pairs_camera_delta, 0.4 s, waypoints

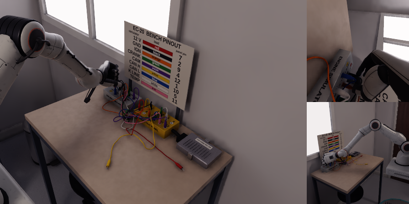R -170 -103 1349, 72 21 66, -49 -52 70, 0, tips 24 53 155, 26 78 158, 9 62 105, -14 57 94, -30 56 84. Base. Camera 778, 6 -82 -57

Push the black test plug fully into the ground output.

position x=+0 y=+0 z=+0 rotation rx=+0.1 ry=+0.0 rz=+0.0 thumb thumb_x=+4 thumb_y=+27 thumb_z=-17 index index_x=+5 index_y=-25 index_z=-18 middle middle_x=+0 middle_y=+0 middle_z=-7 ring ring_x=+0 ring_y=+0 ring_z=-6 little little_x=+1 little_y=+1 little_z=-6 | base forward=+0 left=+0 turn_left=+0.0
